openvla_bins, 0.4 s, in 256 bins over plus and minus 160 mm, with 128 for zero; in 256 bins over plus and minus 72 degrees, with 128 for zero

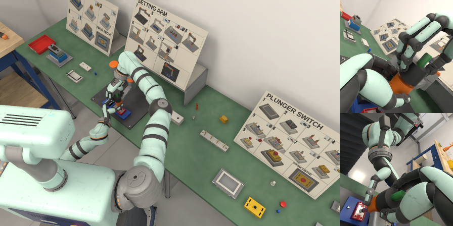R -254 -76 1159, 0 53 85, -83 47 -30, 31, tips 13 15 105, 20 60 106, 5 59 106. L -250 -55 1194, 75 -51 42, 66 63 -41, 25, tips 12 -19 104, 20 -57 105, 5 -57 105. Base. Camera 1089, 0 -53 -85

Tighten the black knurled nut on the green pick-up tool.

128 128 128 128 128 128 39 129 149 122 127 119 125 128 120 124 128 128 128 128 128 128 33 128 128 128 128 128 128 128 128 128 128 128 128
